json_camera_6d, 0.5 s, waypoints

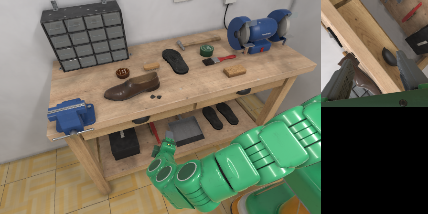R 21 142 785, 5 -30 95, -33 90 30, 70. Camera 1557, -3 -69 -72
{"arm": {"position": [0.021, 0.142, 0.785], "rotation": [0.943, 0.329, 0.053, -0.329, 0.896, 0.299], "gripper": 0.070}}

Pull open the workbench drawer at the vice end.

{"arm": {"position": [-0.025, 0.132, 0.912], "rotation": [0.980, -0.066, 0.190, -0.061, 0.804, 0.592], "gripper": 0.063}}
